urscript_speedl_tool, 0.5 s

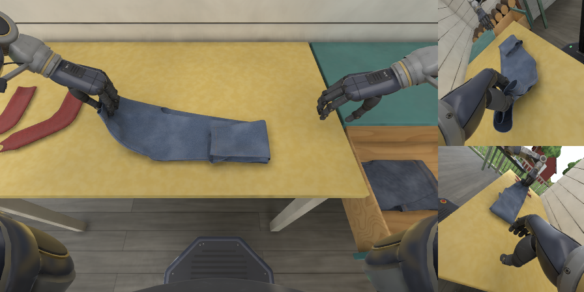R 309 405 344, -18 98 1, -98 -18 4, 60, tips 15 9 124, 21 84 125, 4 84 125, -13 84 122, -28 87 109. L -307 412 371, 5 100 0, -100 5 0, 0, tips 14 -46 121, 21 -59 126, 3 -58 125, -12 -52 122, -27 -53 109. Base. Head 0 58. Camera 1313, 0 85 53, 100 0 0

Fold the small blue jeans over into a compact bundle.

speedl(in_tool([0.000, 0.000, 0.000, 0.00, 0.00, 0.00]), a=5) # right
rq_move(95) # right
set_thumb([0.000, 0.000, 0.000]) # right
set_index([0.000, 0.000, 0.000]) # right
set_middle([0.000, 0.000, 0.000]) # right
set_ring([0.000, 0.000, 0.000]) # right
set_little([0.000, 0.000, 0.000]) # right
speedl(in_tool([0.001, -0.096, -0.096, -0.07, 0.01, 0.00]), a=5) # left
rq_move(255) # left
set_thumb([0.000, 0.000, 0.000]) # left
set_index([0.000, 0.000, 0.000]) # left
set_middle([0.000, 0.000, 0.000]) # left
set_ring([0.000, 0.000, 0.000]) # left
set_little([0.000, 0.000, 0.000]) # left
set_base([0.000, 0.000, 0.000])
set_head([0.00, 0.00])
